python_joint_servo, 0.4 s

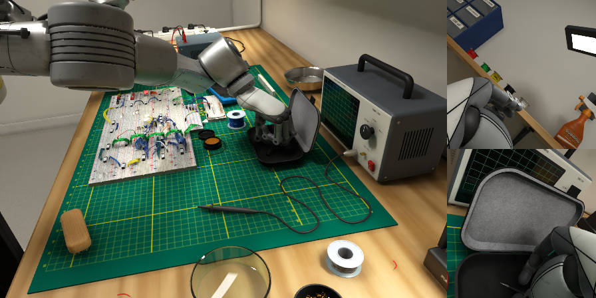R joints 83 38 -98 87 53 -81 121, 767 -166 812, 4 -3 -100, 73 -68 5, 5, tips 17 35 122, 19 66 124, 7 47 80, -11 43 71. L joints 43 28 -36 128 -30 -67 132, 630 78 1205, 73 -68 10, -60 -71 -37, 104, tips 9 10 133, 25 -112 135, 7 -113 135, -11 -113 131. Torso joints 630. Camera 557 -792 1223, 12 84 -53, 98 -19 -8
right.servo_j([1.452, 0.662, -1.704, 1.525, 0.926, -1.408, 2.104])
right.gripper.move(0.005)
right.move_thumb(0.017, 0.035, 0.122)
right.move_index(0.019, 0.066, 0.124)
right.move_middle(0.007, 0.047, 0.080)
right.move_ring(-0.011, 0.043, 0.071)
left.servo_j([0.743, 0.491, -0.628, 2.240, -0.527, -1.177, 2.306])
left.gripper.move(0.104)
left.move_thumb(0.009, 0.010, 0.133)
left.move_index(0.025, -0.112, 0.135)
left.move_middle(0.007, -0.113, 0.135)
left.move_ring(-0.011, -0.113, 0.131)
torso.move(0.630)

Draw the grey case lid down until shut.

right.servo_j([1.524, 0.755, -1.687, 1.631, 0.910, -1.388, 2.016])
right.gripper.move(0.008)
right.move_thumb(0.017, 0.034, 0.122)
right.move_index(0.019, 0.067, 0.124)
left.servo_j([0.745, 0.491, -0.628, 2.241, -0.525, -1.179, 2.305])
